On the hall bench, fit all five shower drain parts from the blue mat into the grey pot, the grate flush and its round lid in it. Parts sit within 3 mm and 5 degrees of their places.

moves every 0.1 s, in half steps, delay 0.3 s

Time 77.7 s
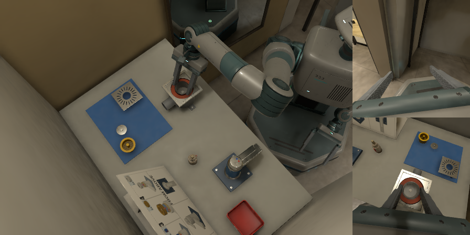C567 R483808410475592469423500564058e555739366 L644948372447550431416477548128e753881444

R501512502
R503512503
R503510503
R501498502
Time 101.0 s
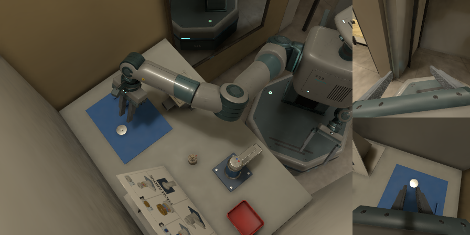C567 R427805378473591469425501566030e524755370 L644948372447550431416477549128e753881444

R490538495
R499524498
R500510500
R501504502
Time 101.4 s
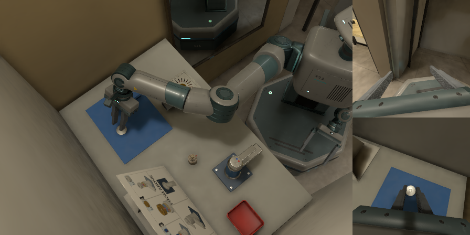C567 R420815374473591468423500564030e518762371 L644948372447550431416477549128e753881444

hold
hold
hold
hold
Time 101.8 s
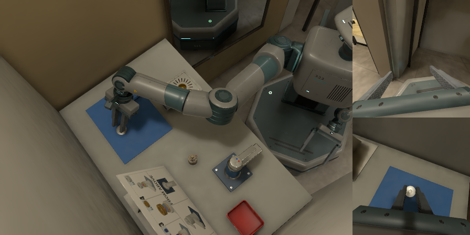C567 R419818374473590467423500564030e518763370 L644948372447550431416477549128e753881444

R503512500
R503524500
R503534500
R501532502
R501522502
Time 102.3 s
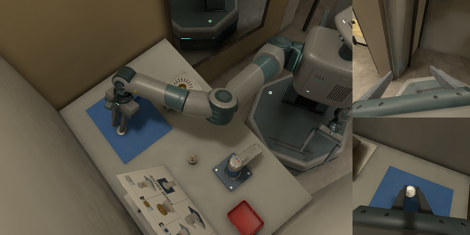C567 R419819374473590467423500564030e518764370 L644948372447550431416477549128e753881444

R501514502
hold
hold
hold
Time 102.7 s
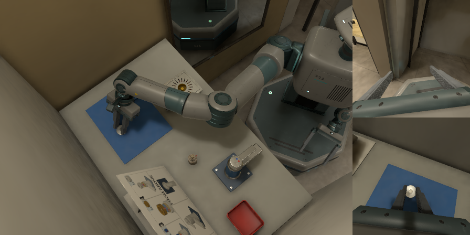C567 R419824374473590467423500564030e518767369 L644948372447550431416477549128e753881444

R503496500500500500477
hold
hold
hold
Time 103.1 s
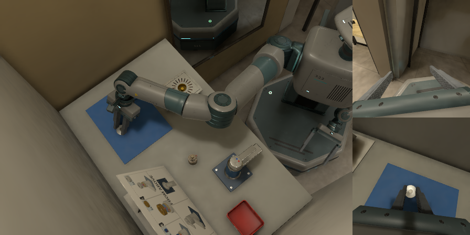C567 R419825374473590467423500564030e518767369 L644948372447550431416477549128e753881444

hold
R501498502500500500495
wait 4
R501472502
R505446503
R516414510
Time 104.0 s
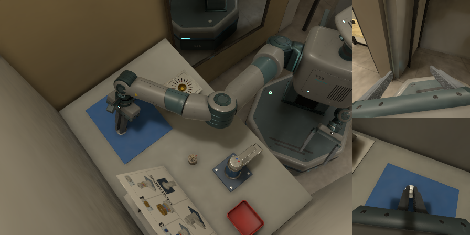C567 R419825374473591467423500564012e518767369 L644948372447550431416477549128e753881444

R534398518
R560404531
R581420544
R606442557
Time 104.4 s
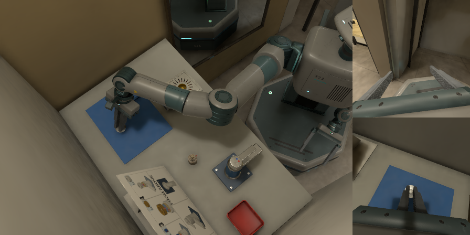C567 R420817374473591467423500564012e518764370 L644948372447550431416477549128e753881444

R621458566e578446484
R632468572
R636472574
R637474575500498497500
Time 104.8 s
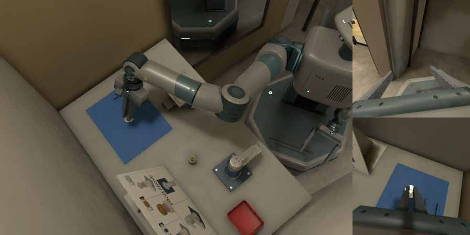C567 R432805381472590467423500564012e526755369 L644948372447550431416477548128e753881444

R637476575
R634478575
R630480573
R619488567
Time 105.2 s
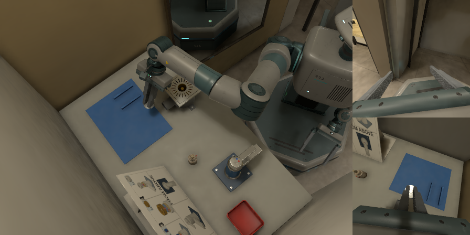C567 R453801393472590467423500564012e540747367 L644948372447550431416477548128e753881444

R606498560
R583510545
R558518532
R535520520
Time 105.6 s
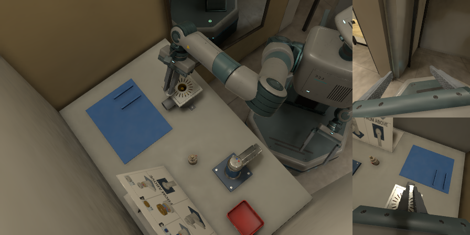C567 R473798404472590466423500563012e551740367 L644948372447550431416477548128e753881444

R517518511
R508512506
hold
hold
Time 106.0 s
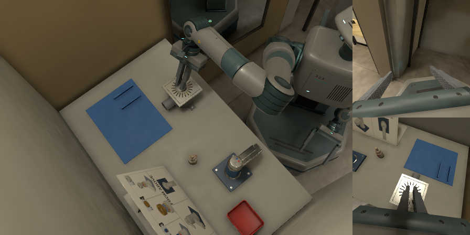C567 R482801409473590467422500563012e555738367 L644948372447550431416477548128e753881444

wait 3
R501502502
R503504503
R503508503
R501508502
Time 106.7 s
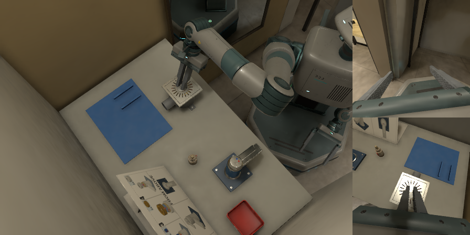C567 R483802409473590467422500563012e555738367 L644948372447550431416477549128e753881444

R501510502
R501510502
R500510503
R500510503
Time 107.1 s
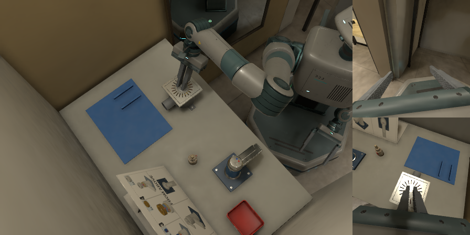C567 R483803409473590467422500563012e555739367 L644948372447550431416477549128e753881444

R501510502
R501498502
hold
hold
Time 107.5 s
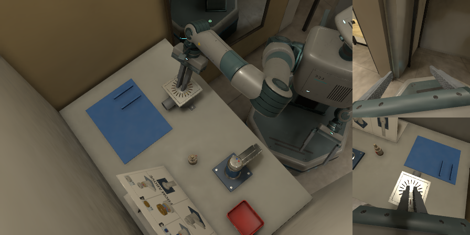C567 R483805409473590467422500563012e554739366 L644948372447550431416477548128e753881444

hold
hold
hold
R501498502500500500512
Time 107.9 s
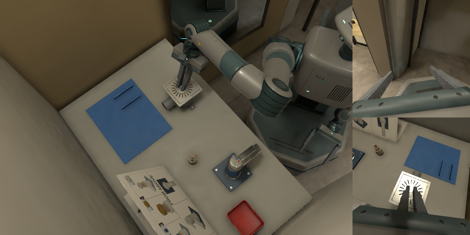C567 R483805409473590467422500563012e554739366 L644948372447550431416477549128e753881444

hold
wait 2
R503476503
R500452503500500500507
R494422500497500503500
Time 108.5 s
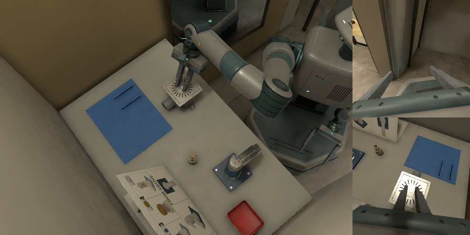C567 R483805409473591467422500563024e554739366 L644948372447550431416477548128e753881444

R485406494494500505520
R474394488489500509500
R463388484485500513509
R464402486483500514500
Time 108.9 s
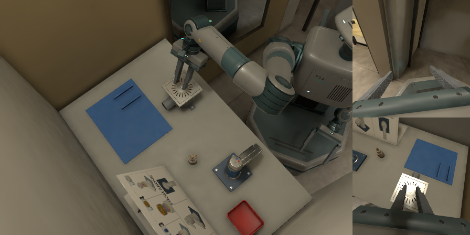C567 R482798409473590466422500563046e556737368 L644948372447550431416477549128e753881444

R470422489486500512500
R482452494491500508500
hold
hold
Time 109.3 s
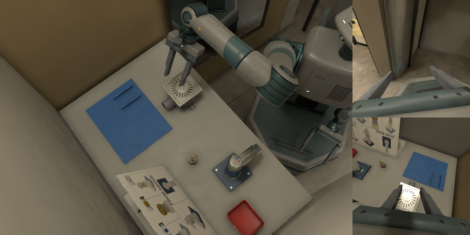C567 R477781406468586460422500563060e558731373 L644948372447550431416477549128e753881444

hold
hold
hold
R501498502
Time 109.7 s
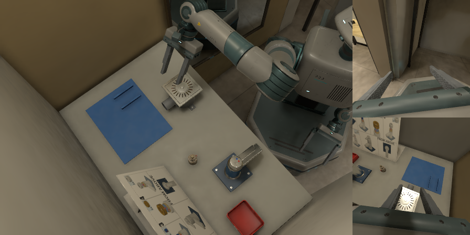C567 R475777406466584458422500563060e558729375 L644948372447550431416477548128e753881444

hold
hold
hold
hold
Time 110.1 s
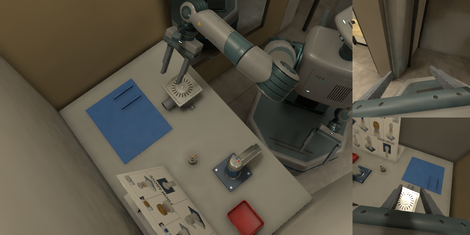C567 R475777406466584458422500563060e558729375 L644948372447550431416477548128e753881444

hold
hold
hold
hold
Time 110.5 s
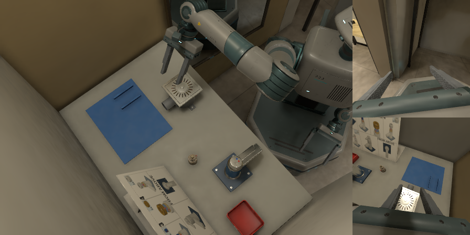C567 R475777406466584458422500563060e558729375 L644948372447550431416477549128e753881444

done
